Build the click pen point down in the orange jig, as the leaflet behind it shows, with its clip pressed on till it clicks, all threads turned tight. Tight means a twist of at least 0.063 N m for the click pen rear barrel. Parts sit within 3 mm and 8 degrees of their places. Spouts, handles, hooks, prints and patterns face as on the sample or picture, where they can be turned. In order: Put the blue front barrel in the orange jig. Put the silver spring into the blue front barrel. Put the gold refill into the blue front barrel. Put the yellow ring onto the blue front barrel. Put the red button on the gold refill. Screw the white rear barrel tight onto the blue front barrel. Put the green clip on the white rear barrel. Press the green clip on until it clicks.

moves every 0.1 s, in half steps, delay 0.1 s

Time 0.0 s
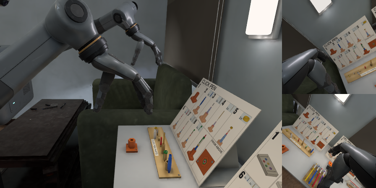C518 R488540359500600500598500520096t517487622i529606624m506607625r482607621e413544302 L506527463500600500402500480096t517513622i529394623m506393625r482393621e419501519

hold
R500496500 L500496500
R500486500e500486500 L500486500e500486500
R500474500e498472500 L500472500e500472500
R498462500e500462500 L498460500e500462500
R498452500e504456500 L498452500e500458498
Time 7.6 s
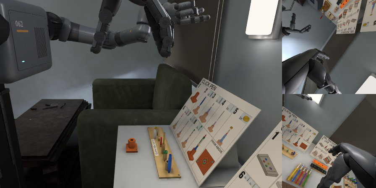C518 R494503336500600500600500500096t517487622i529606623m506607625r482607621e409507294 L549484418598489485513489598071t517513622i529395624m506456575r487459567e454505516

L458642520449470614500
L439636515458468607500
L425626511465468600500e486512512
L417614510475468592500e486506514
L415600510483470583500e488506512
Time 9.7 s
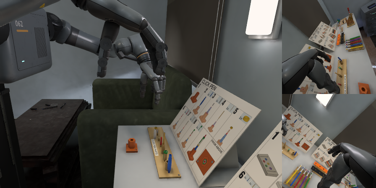C518 R494516345509600495599492509092t517492623i528600625m506602625r483601621e404515296 L511557423499600500436499577051t517502624i527411623m506456575r487459567e449518518

R500518514497496494500t500505500i500496500m500495500r500495500e549632588 L510516497t500489486i499511488
R502516512497498494500t500505500i500496500m500495500r500495500e558640625 L508516497t500489486i499510494
R498520516498498498500t500505500i500496500m500495500r500495500e557624650 L510516499t500490489i499510498
R497522519498496500500t500505500i500496500m500495500r500495500e535580620 L510514499t500490496i500505500
R496520517498496500500t500505500i500496500m500495500r500495500e511544577 L508514497t500490499i500505500
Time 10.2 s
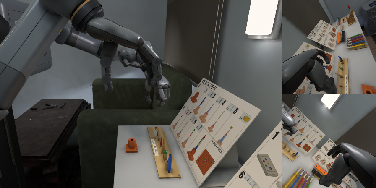C518 R494523349515599494598486512074t517503624i528592625m506594625r483593621e415549323 L515562421500600500436500577025t517485609i526429609m506456575r487459567e450520515

R496520513498496498500t500505500i500496500m500495500r500495500e502532560 L507514495t500496500
R497520510497496496500t500504500i500496500m500495500r500495500e499530563 L507514495
R498526516497496496500t500504500i500496500m500495500r500495500e492534586 L510520497t500499500
R498544533495492493500t500504500i500496500m500495500r500495500e470542635 L514530496t500497500
R496564545492488489500t500504500i500496500m500495500r500495500e442540660 L516540496
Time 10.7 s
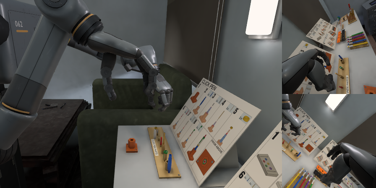C518 R493528353518598493597484516060t517509624i527586625m506586625r484586621e416560344 L517567420500600500436500577015t517477608i526434609m506456575r487459567e450522513

R493576553490486485500t500504500i500495500m500495500r500495500e408526640 L512542496t500495498i499506498m500500499r500500499
R494582555490486483500t499504500i500495500m500495500r500495500e377514574 L506540497t500499499i500502499m500499500r500501500
R493586553490486483500t499504500i500495500m500495500r500495500e365506487 L504526497i500499500m500500501
R492592556492486483500t500504500i500495500m500495500r500495500e371498431 L500512498m500500501r500500501
R494594557494486485500t500504500i500495500m500495500r500495500e393486412 Li500498501
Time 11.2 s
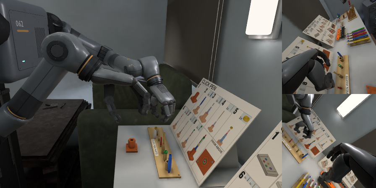C518 R493548367532594487591473530047t517515624i526578625m506578625r485578621e389566368 L520577420500600500436500577011t517473607i526436608m506456575r487460566e450525510

R496594557494486485500t500504500i499495500m500495500r500495500e419478412 L500500500
R495596553494484485500t500504500i499494500m500495500r500495500e439476426
R495600549494484485500t500504500i499494500m500495500r500495500e451482464
R494598543492484483500t500504500i499494500m500495500r500495500
R495594539492484483500t500504500i499494500m500495500r500495500
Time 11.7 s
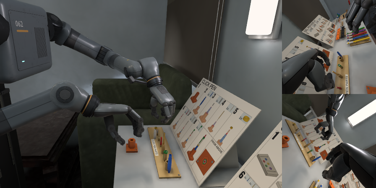C518 R492574381547587486582463544033t517521624i526570625m506570625r485570621e368561351 L520577420500600500436500577012t517474607i526434609m506456575r487460567e450526510

R496584531494488489500t500505500i499494500m500495500r500495500e482494515
R497574521t500505500i499494500m500495500r500495500e495498507
R500564512t500505500i499494500m500495500r500495500e502502502
R501554506t500505500i499494500m500495500r500495500e503504506
R500536502t500505500i499493500m500495500r500495500e501502510
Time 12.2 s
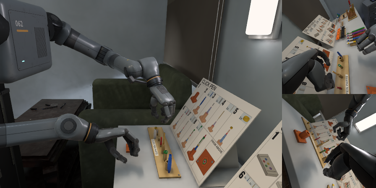C518 R491596389555582486575458552018t517528624i525561625m506563625r486562621e364560354 L520577420500600500436500577012t517474607i526434609m506456575r487460567e450526510

Rt500505500i499493500m500495500r500495500e499500506
R500502500t500505500m500495500r500495500
Rt500505500m500495500r500495500
Rt500505500i500498499m500495500r500495500
Rt500506500
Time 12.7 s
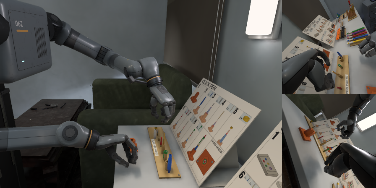C518 R491601389555582487575458552002t517535624i524552625m506555625r487555621e364561356 L520577420500600500436500577012t517474607i526434609m506456575r487460567e450526510

Rt500506500
R500498500t500506498i500497499m500498499
Rt502517493i499490496m500495497
Rt502517493i499489496
Rt502512496i499492497m500496499
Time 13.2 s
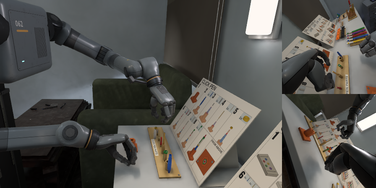C518 R491600389555582487575458552000t516542623i524551625m506550624r487551621e364561356 L520577420500600500436500577012t517474607i526434609m506456575r487460567e450526510

Rt501503499i500496499m500499500
Rt501501499i500498499m500499500 L501502496
Rt501501499i500499499m500500499 L505508481
L509514462
L514522441500498500500
Rm500499500 L520526427
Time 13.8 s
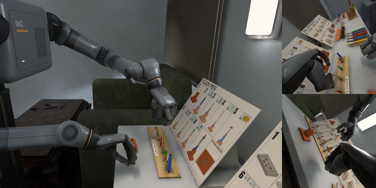C518 R491600389555582487575458552000t516540623i524552625m506550624r487551621e364561356 L521579416500600500436500577012t517474607i526434609m506456575r487460567e452527506

Ri500498499 L521528418
L519532419
L518532427
Ri500498500 L515532437
L511532460
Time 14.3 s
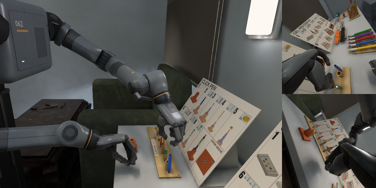C518 R491600389555582487575458552000t517540623i524552624m506550624r487551621e364561356 L526587395499600500436499577012t517474607i526434609m506456575r487460567e457530484

L506528483
L501516496
hold
hold
Rt501503500i500497499
